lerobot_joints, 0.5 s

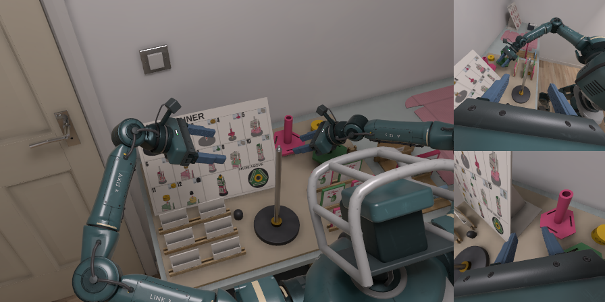R joints 98 41 -114 86 -74 22 -10, 629 -122 141, 53 56 -64, 73 -69 0, 50. L joints 117 63 -90 90 -26 77 -55, 440 193 431, 1 -88 -48, -100 0 -1, 80. Torso joints 360. Base. Camera -299 335 1202, 67 -15 -73, -29 -96 -6
{"right_j1.pos": 98.2, "right_j2.pos": 40.9, "right_j3.pos": -113.6, "right_j4.pos": 86.1, "right_j5.pos": -74.0, "right_j6.pos": 22.1, "right_j7.pos": -10.3, "right_grip.pos": 46, "left_j1.pos": 116.5, "left_j2.pos": 62.9, "left_j3.pos": -89.7, "left_j4.pos": 90.4, "left_j5.pos": -26.5, "left_j6.pos": 77.3, "left_j7.pos": -54.7, "left_grip.pos": 72, "t1.pos": 360.1, "forward.pos": 0.0, "left.pos": 0.0, "turn_left.pos": 0.0}

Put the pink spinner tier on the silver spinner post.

{"right_j1.pos": 88.9, "right_j2.pos": 32.6, "right_j3.pos": -97.5, "right_j4.pos": 56.8, "right_j5.pos": -58.7, "right_j6.pos": 37.4, "right_j7.pos": -36.5, "right_grip.pos": 46, "left_j1.pos": 116.5, "left_j2.pos": 62.9, "left_j3.pos": -89.7, "left_j4.pos": 90.4, "left_j5.pos": -26.5, "left_j6.pos": 77.3, "left_j7.pos": -54.7, "left_grip.pos": 72, "t1.pos": 360.1, "forward.pos": 0.0, "left.pos": 0.0, "turn_left.pos": 0.0}
